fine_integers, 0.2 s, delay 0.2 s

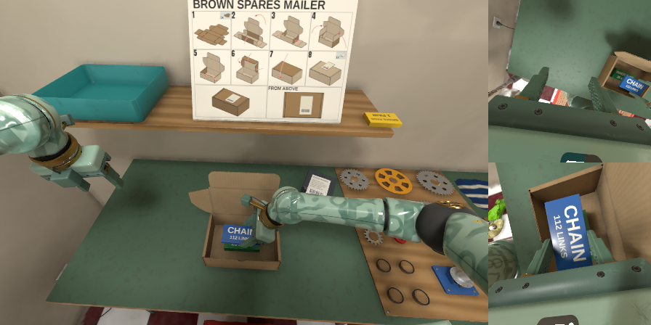R 389 -45 124, 9 51 -85, 98 -20 -2, 57. L 438 294 357, 21 -1 -98, -1 -100 1, 68. Base. Head -6 45. Camera 103 -8 737, 70 -7 -71, -11 -99 0
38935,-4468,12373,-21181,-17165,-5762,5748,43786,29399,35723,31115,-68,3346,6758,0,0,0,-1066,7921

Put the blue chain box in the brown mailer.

39401,-5027,8547,-20792,-17499,-5825,4604,43770,29374,35738,31115,-70,3349,6758,-5,-5,-4,-1059,7925
